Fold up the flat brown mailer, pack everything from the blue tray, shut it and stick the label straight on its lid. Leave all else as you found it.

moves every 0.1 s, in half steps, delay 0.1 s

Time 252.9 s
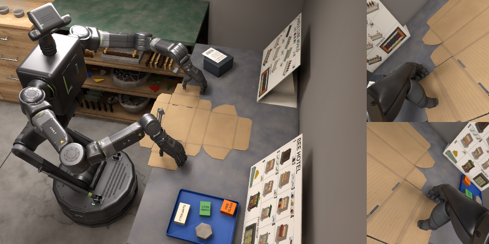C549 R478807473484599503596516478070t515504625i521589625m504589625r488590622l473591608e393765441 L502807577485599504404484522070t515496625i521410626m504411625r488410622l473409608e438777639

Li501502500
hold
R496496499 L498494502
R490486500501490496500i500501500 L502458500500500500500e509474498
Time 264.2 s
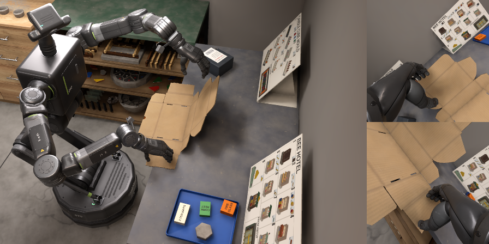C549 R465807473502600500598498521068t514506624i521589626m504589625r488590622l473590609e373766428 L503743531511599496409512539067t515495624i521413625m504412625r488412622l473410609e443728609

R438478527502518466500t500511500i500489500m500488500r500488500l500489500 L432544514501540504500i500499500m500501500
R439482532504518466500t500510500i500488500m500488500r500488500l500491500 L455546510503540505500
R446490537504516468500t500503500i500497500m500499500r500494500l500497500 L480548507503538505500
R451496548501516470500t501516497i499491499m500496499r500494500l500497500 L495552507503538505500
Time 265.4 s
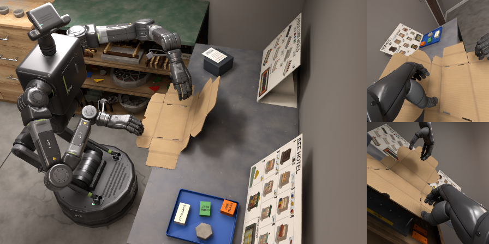C549 R441804509563577490576436488023t515529624i521566625m504568625r488570622l473572609e371796441 L487773535502600496467505594064t515492624i521414625m504414625r488413622l473411609e446751625

R503524606497502485500i500501500e550562605 L495550505502538500500
R510528603498502489500e542550603 L495552505502538500500
R518528601e537536598 L497568504502532500500
R522530593e530528589 L497590504502526500500
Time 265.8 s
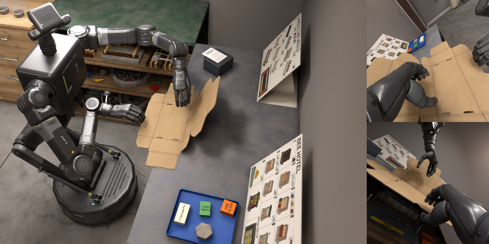C549 R441810531571569487568428488029t515525624i521569626m504570625r488570622l473572609e382810463 L487784536501600497495503600064t515492624i521414625m504414625r488413622l473411609e446757622

R514518557500498500500 L498600502502516500500
R504506521 L498602500
L498572498
L496540499
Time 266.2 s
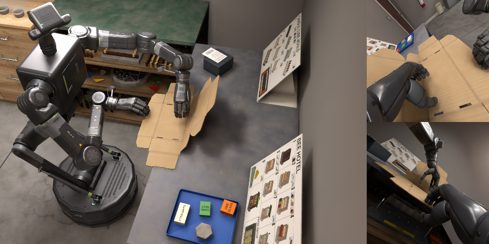C549 R444814544572568487567427488030t515525625i521569626m504570625r488570622l473572609e386814476 L487804536500600498508502600064t515492624i521414625m504414625r488413622l473411609e445768621

L498522500
L498528502
hold
L499528504
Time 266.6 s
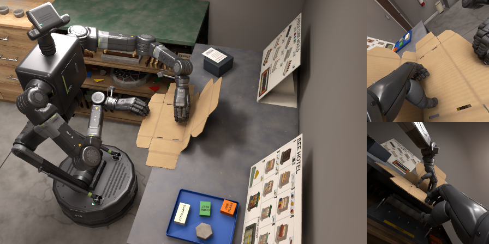C549 R444814544572568487567427488030t515525625i521570626m504570625r488570622l473572609e386814475 L487808536501600498507502600065t515494624i521414625m504414625r488413622l473411609e444770620

Lt501498501
hold
Lt501497501
hold
R504500499 Lt502497501
R507502497
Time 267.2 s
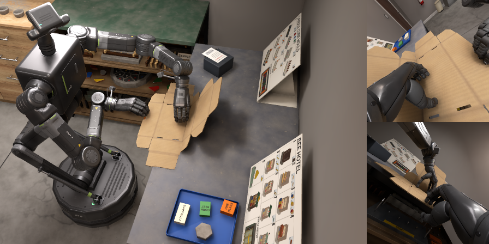C549 R444814544572568487567427488030t515525625i521569626m504570625r488570622l473572609e386814475 L486809536501600499507501600065t514494624i521414625m504413625r488413622l473411609e444770620

R507502497 Lt502496501m499500501
Rm500499500
R504500499 Lm499501501
hold
R506500499i500499499
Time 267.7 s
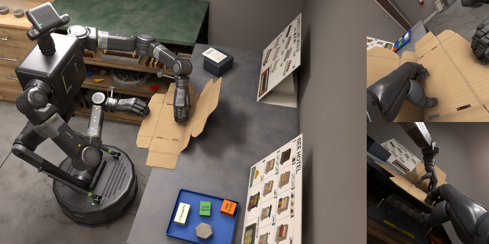C549 R444814544572568487567427488029t515525625i521569626m504569625r488570622l473572609e386814475 L486808536501600499508501600065t514494624i521414625m504413625r488413622l473411609e444770620

R523498496 Lt503496501
R544496494i500501500m499500500
R546496492i500501501 Lt503495500
R536494494 Lt502498500i500501500m500501500
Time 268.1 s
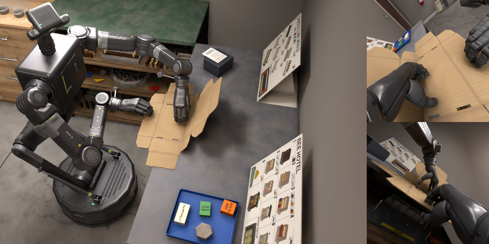C549 R450813543572568487567427488029t515525625i521569625m504569625r488570622l473572609e387813474 L486808536501600499508501600065t514494625i521414625m504414626r488413622l473411609e444770620

R517480497e516488499 Lt501495500i500503501
R500464500m501500500e518486503 Lt501492500i500505500m500502500e496510509
R498454502e517488507 Lt501494500i500503500
R504450501e519486508 Lt501495500i500501500m500501500
